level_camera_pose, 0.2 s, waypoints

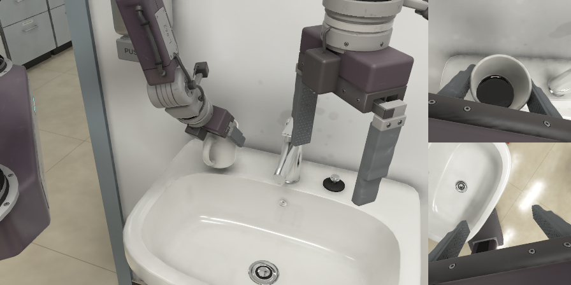R 135 283 390, 0 100 0, 39 0 -92, 110. L 21 506 798, 36 73 58, 84 2 -54, 79. Camera 1422, 0 55 83, 100 0 0
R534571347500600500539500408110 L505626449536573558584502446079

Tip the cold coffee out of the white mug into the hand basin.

L502626439537575554576508436069
